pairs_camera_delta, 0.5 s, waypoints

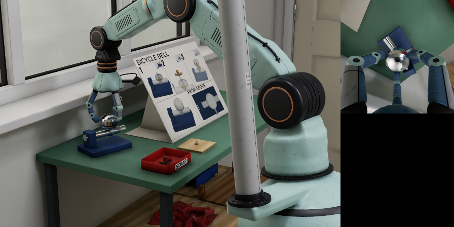R -191 13 1773, 1 96 29, -38 27 -88, 62, tips 0 -39 146, 33 19 146, -34 19 146. Camera 612, -1 -96 -28

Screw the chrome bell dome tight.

position x=+0 y=+3 z=+1 rotation rx=-0.3 ry=-28.2 rz=-8.2 grip=+1 thumb thumb_x=+0 thumb_y=+1 thumb_z=+0 index index_x=+0 index_y=+0 index_z=+0 middle middle_x=+0 middle_y=+0 middle_z=+0
